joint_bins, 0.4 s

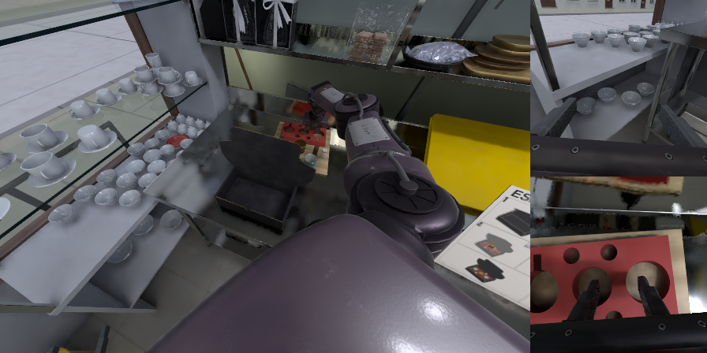R joints 75 58 -102 25 -49 6 -58, 516 -751 904, 23 -35 -91, -83 -56 0, 50. L joints -40 56 -13 93 20 25 -135, 406 371 822, 90 -33 -29, -35 -94 -4, 110. Torso joints 787. Base. Head -42 52. Camera 110 -52 1491, 46 -41 -79, -67 -74 0

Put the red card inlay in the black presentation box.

112 97 97 80 145 170 145 116 127 129 129 129 128 128 128 255 127 128 128 128 128 128
